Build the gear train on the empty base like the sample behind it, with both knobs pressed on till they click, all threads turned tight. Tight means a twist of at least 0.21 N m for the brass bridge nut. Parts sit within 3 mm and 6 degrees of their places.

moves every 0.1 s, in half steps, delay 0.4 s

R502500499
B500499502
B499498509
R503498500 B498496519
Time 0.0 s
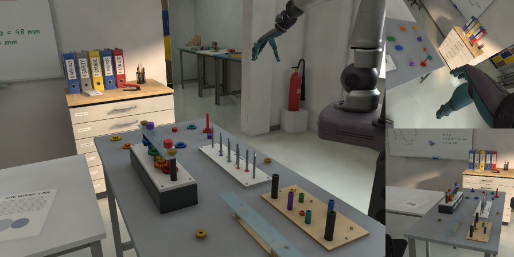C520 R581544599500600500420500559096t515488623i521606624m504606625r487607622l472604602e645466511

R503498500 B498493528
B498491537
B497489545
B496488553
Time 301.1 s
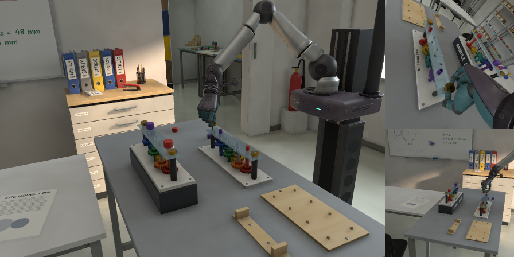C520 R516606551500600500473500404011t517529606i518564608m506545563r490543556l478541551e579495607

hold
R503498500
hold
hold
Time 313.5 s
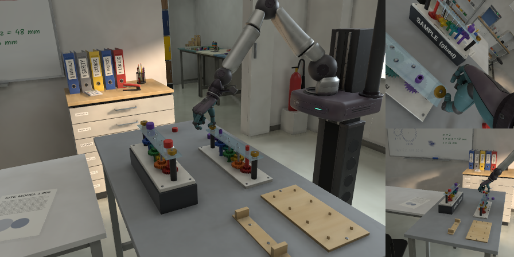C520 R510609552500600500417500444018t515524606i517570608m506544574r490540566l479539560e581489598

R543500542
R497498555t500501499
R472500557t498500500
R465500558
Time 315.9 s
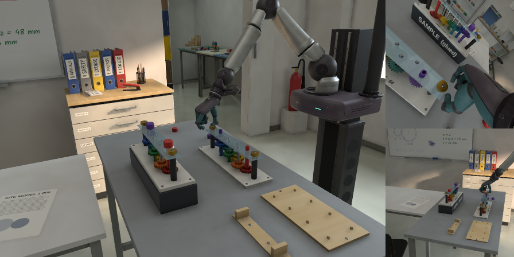C520 R511610553500600500418501443019t516522606i517570607m506544574r490540566l479539560e581489597

R565500521t520502499
R501498548t506501499
R471500558t499500500
R465500558t497500501
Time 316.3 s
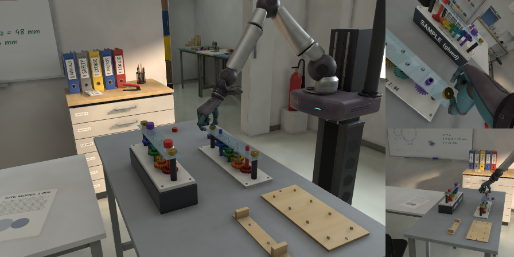C520 R518610549501600499418500443020t508522607i517570607m506544574r490540566l479539560e583487599

R441498536t497500500
R420500501i498493499
R458500457i499495499
R506498445i500499499
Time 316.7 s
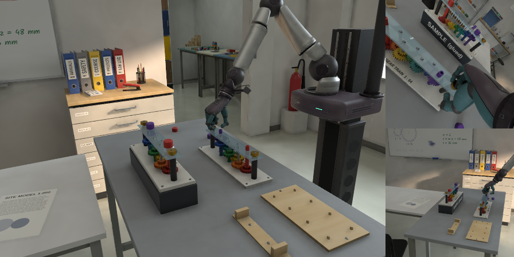C520 R521610552501600500419501441021t519524606i519575609m506544574r490540566l479539560e585488603

R535496445
R542496441
R563498466t509501500
R585500499t513502499
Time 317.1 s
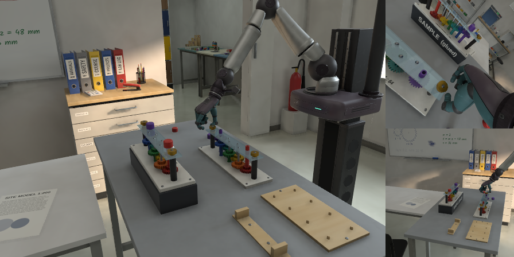C520 R511610553501600500418501443019t516523606i517570608m506544574r490540566l479539560e581489598

R548500514t517503498
R480498532t504501499
R456500522t500499500
hold
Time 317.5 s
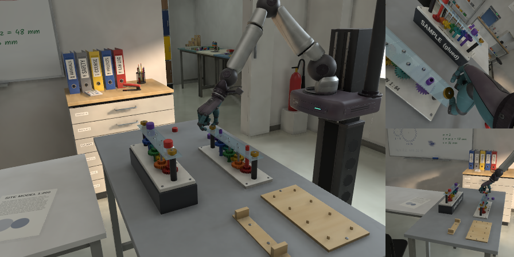C520 R518610548501600499418500443020t510522608i517570607m506544574r490540566l479539560e583487598

hold
Rt500505500i501495500
Rt500507500i500497500
Rt501513496i502488495m500500498r500500498l500501498
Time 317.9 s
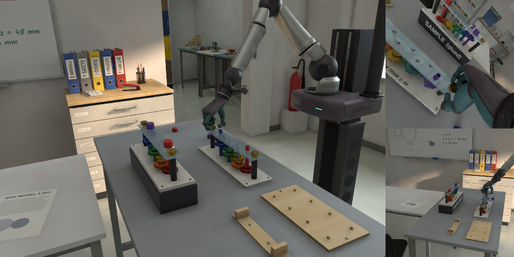C520 R517610551500600500418500443019t518523606i517570607m506544574r490540566l479539560e583488600

Rt500501500i500498500m500500501r500500499l500501500
Rt500508497i502489496m500500499r500500498l500500499
Rt502520491i504480489m500500497r500500497l500500498
Rt503529484i506473482
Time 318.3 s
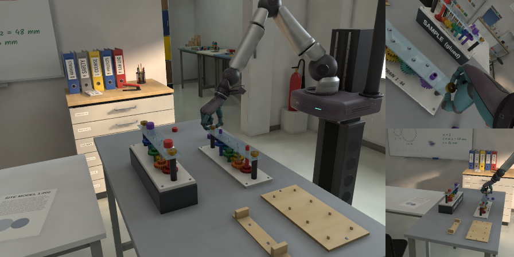C520 R517610552500600500417500444013t518527606i517567607m506544574r490540566l479539560e583488600

Rm500500497r500500497l501500497
Rt502528483i506473482m500500497r500500497l501501498
Rm500500497l501501498
Rt501525485i506475483m500500497r500500497l500500498
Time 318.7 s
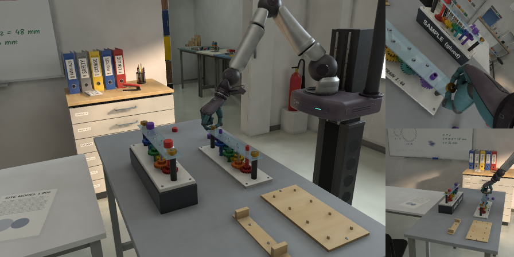C520 R517610551500600500418500443007t519531605i518563606m507544571r490540563l479539557e583488600

Rt499522486i505476484m500500497l500500498
Rt498520488i505477486m500500497r500501497l500500498
Rt497511493i504481489m500500497l500501498
R502498506500500500500t496509495i502488494m500500497l500501498 B500500500
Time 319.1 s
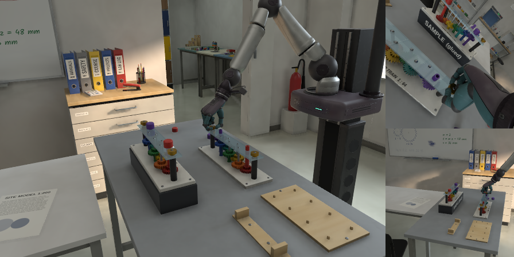C520 R518610550500600500418500443003t522535605i518562606m507544567r490540560l479540554e583488599

Rt496506496i502491495m500501498r499501498
Rt496506495i502491494l500501499
Rr499501499
Rr500502500
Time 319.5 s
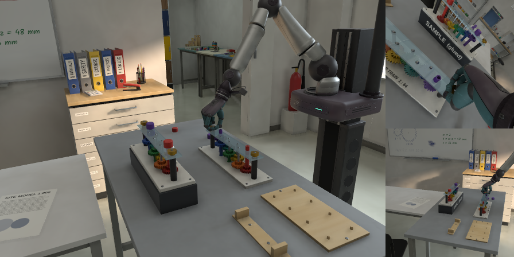C520 R518610549500600501418501443000t524544603i519554605m507544564r491541557l479541552e582488598

R501498502500500500500r500502500
hold
hold
Ri502492495
R501498502
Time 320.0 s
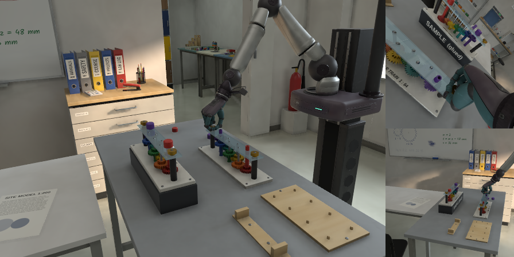C520 R518610549501600501418501442000t523544603i519554605m507545562r490542556l478542551e582488597

Rt497506495
Ri502493495
Rt497505495
hold
Rt496501497i498497496m500500502r500499501l500499501
Rt495491503i496507501m500499506r500498503l501499504
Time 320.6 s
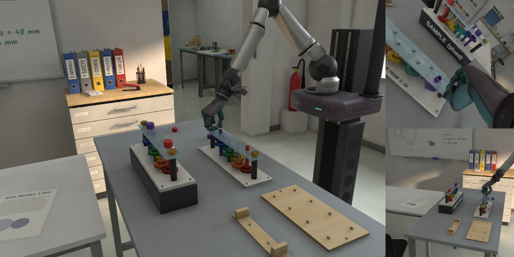C520 R518610549501600501418501442000t523543603i520554605m507545562r490543556l478542551e582488597

Rt495482504i495518503m500499511r500496507l500499505
Rt496479505i497520504r500498508l501498507
Rt497482503i497514502
Rt498491501
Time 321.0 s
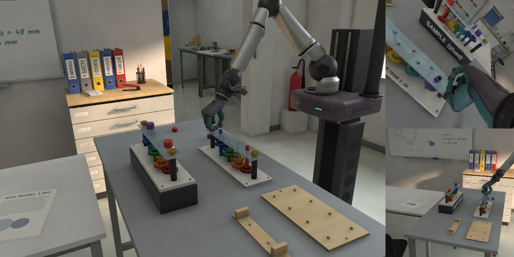C520 R518610548501600501418501442000t521541602i521554604m507544565r490542557l478541552e582488597

Rt499498499i499501500r500500502
Rt500502499r500500501l500500501
R499498508498490501500m500500501
R493496519498476501500t500502500i500499500
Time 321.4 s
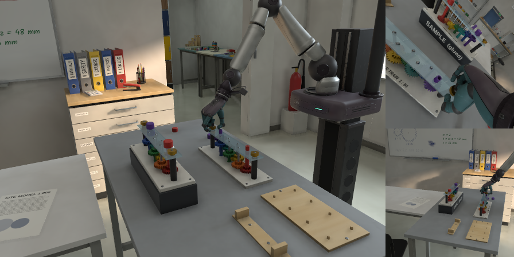C520 R518610549501600501418501442024t517519607i517573607m507544574r490540565l479539559e582488597

R492496522498464501500
R493496514500456500500t500503500i500498500
R500498503500454500500t500504499i500496499m500500499l500500499
R500498500500456500500t500501500i500499500m499500500l501500500
